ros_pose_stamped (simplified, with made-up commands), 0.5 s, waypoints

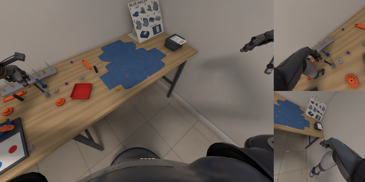R 379 -479 1128, 0 0 -100, 100 0 0, 96, tips 15 -12 123, 21 106 124, 4 106 125, -13 107 122, -28 104 102. L 541 488 958, -1 0 -100, -86 -51 0, 32, tips 15 -24 124, 24 -70 125, 7 -70 126, -10 -40 66, -21 -39 60. Base. Camera 121 -10 1396, 55 -8 -83, -14 -99 0
right_pose: {position: {x: 0.3794, y: -0.4788, z: 1.1284}, orientation: {x: -0.707, y: -0.707, z: 0.000, w: 0.000}}
right_gripper: {position: 0.0960}
right_thumb: {thumb_x: 0.0149, thumb_y: -0.0121, thumb_z: 0.1231}
right_index: {index_x: 0.0211, index_y: 0.1057, index_z: 0.1242}
right_middle: {middle_x: 0.0039, middle_y: 0.1063, middle_z: 0.1253}
right_ring: {ring_x: -0.0125, ring_y: 0.1067, ring_z: 0.1216}
right_little: {little_x: -0.0282, little_y: 0.1044, little_z: 0.1022}
left_pose: {position: {x: 0.5411, y: 0.4883, z: 0.9581}, orientation: {x: 0.868, y: -0.497, z: -0.002, w: 0.001}}
left_gripper: {position: 0.0318}
left_thumb: {thumb_x: 0.0150, thumb_y: -0.0235, thumb_z: 0.1243}
left_index: {index_x: 0.0238, index_y: -0.0703, index_z: 0.1255}
left_middle: {middle_x: 0.0066, middle_y: -0.0704, middle_z: 0.1256}
left_ring: {ring_x: -0.0098, ring_y: -0.0404, ring_z: 0.0661}
left_little: {little_x: -0.0211, little_y: -0.0388, little_z: 0.0597}
base: {forward: 0.0000, left: 0.0000, turn_left: 0.000}

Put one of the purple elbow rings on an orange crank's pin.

right_pose: {position: {x: 0.3790, y: -0.4787, z: 1.1283}, orientation: {x: -0.707, y: -0.707, z: 0.000, w: 0.001}}
right_thumb: {thumb_x: 0.0149, thumb_y: -0.0120, thumb_z: 0.1231}
left_pose: {position: {x: 0.6424, y: 0.3948, z: 0.8528}, orientation: {x: 0.760, y: -0.649, z: -0.002, w: 0.001}}
left_thumb: {thumb_x: 0.0146, thumb_y: -0.0234, thumb_z: 0.1243}
left_index: {index_x: 0.0238, index_y: -0.0704, index_z: 0.1254}
left_middle: {middle_x: 0.0065, middle_y: -0.0705, middle_z: 0.1256}
left_ring: {ring_x: -0.0098, ring_y: -0.0402, ring_z: 0.0655}
left_little: {little_x: -0.0208, little_y: -0.0387, little_z: 0.0597}
base: {forward: 0.0001, left: 0.0000, turn_left: 0.000}
